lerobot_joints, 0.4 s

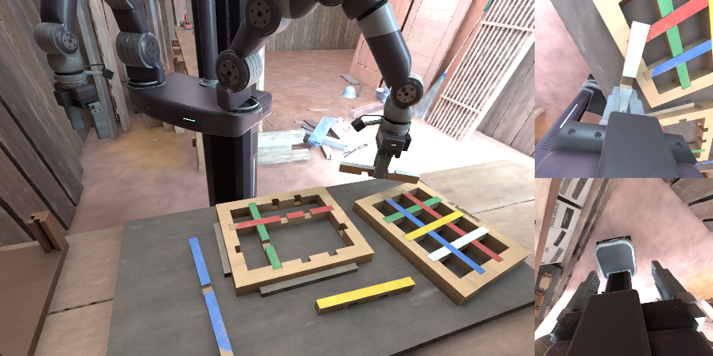R joints -12 5 19 127 0 29 13, 324 -129 164, 0 0 -100, 0 -100 0, 94. L joints 94 30 23 89 0 38 10, 27 609 107, 0 -1 -100, 97 25 0, 17. Torso joints 675. Base. Camera 724 614 520, -73 -35 -58, -46 89 4
{"right_j1.pos": -12.4, "right_j2.pos": 5.2, "right_j3.pos": 18.6, "right_j4.pos": 127.5, "right_j5.pos": -0.1, "right_j6.pos": 28.7, "right_j7.pos": 12.5, "right_grip.pos": 100, "left_j1.pos": 94.5, "left_j2.pos": 30.2, "left_j3.pos": 22.8, "left_j4.pos": 88.9, "left_j5.pos": 0.0, "left_j6.pos": 38.4, "left_j7.pos": 10.2, "left_grip.pos": 18, "t1.pos": 675.2, "forward.pos": 0.0, "left.pos": 0.0, "turn_left.pos": 0.0}

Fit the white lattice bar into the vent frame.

{"right_j1.pos": -12.4, "right_j2.pos": 5.2, "right_j3.pos": 18.6, "right_j4.pos": 127.4, "right_j5.pos": 0.0, "right_j6.pos": 28.8, "right_j7.pos": 12.4, "right_grip.pos": 100, "left_j1.pos": 78.6, "left_j2.pos": 23.3, "left_j3.pos": 26.3, "left_j4.pos": 97.6, "left_j5.pos": 0.2, "left_j6.pos": 34.3, "left_j7.pos": -3.6, "left_grip.pos": 1, "t1.pos": 675.2, "forward.pos": 0.0, "left.pos": 0.0, "turn_left.pos": 0.0}
